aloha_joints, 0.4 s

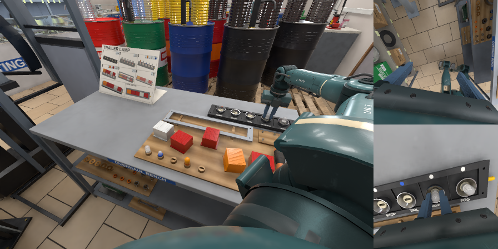R joints 101 93 -114 57 -84 79 25, 279 -731 46, -1 0 -100, -87 -48 1, 18. L joints 143 61 -113 93 116 -112 32, 400 361 356, 0 -1 -100, 0 -100 1, 110. Torso joints 301. Base. Head -40 40. Camera 94 -54 478, 58 -49 -65, -64 -77 0
[2.488, 1.066, -1.980, 1.617, 2.033, -1.951, 0.551, 1.00, 1.770, 1.620, -1.990, 0.995, -1.465, 1.385, 0.432, 0.17, 0.301, 0.000, 0.000, 0.000, -0.700, 0.703]

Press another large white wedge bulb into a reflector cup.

[2.487, 1.058, -1.979, 1.614, 2.035, -1.951, 0.554, 1.00, 1.743, 1.603, -2.019, 0.974, -1.424, 1.345, 0.420, 0.00, 0.300, 0.000, 0.000, 0.000, -0.699, 0.702]
